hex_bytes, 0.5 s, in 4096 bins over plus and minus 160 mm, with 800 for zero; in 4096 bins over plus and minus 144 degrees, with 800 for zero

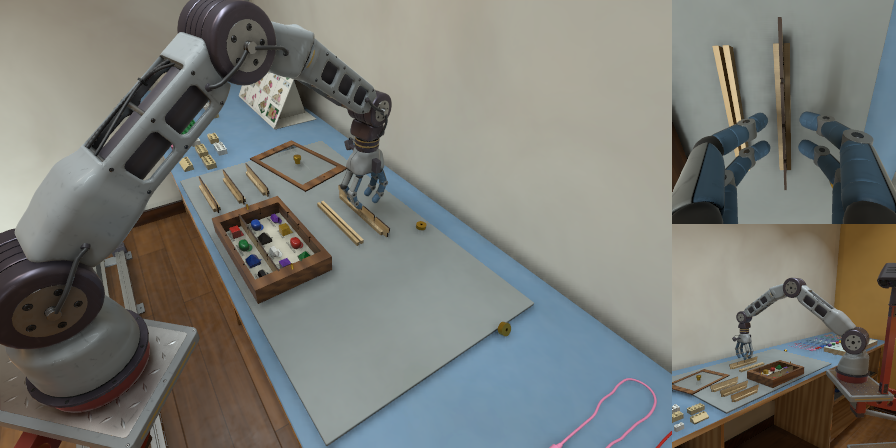R 71 572 811, -1 100 0, 85 1 53, 35, tips 18 -25 146, 18 25 146, -18 25 146, -18 -25 146. Base. Camera 1402, 0 63 77, 100 0 0

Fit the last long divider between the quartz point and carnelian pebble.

8187F78FB7FD7FA800D588008578008007A4801800799801800868801800800800
